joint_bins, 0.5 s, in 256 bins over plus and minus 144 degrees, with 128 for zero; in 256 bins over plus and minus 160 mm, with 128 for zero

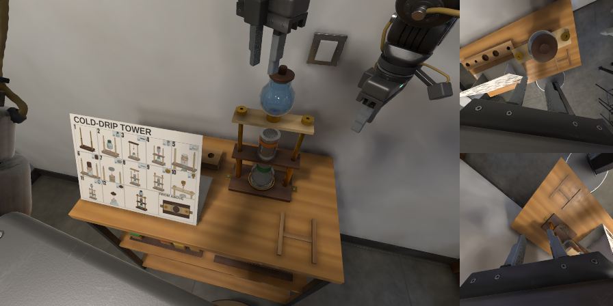R joints 120 6 -122 75 -71 36 95, 601 -123 348, 0 0 -100, -87 49 0, 42. L joints 140 7 -123 86 -70 51 -43, 525 113 484, 1 0 -100, -45 -89 0, 36. Torso joints 779. Base. Head 21 49. Camera 123 28 692, 61 23 -76, 36 -93 0

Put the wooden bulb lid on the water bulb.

128 128 128 128 128 128 128 98 130 134 132 139 128 126 134 83 128 128 128 128 128 128
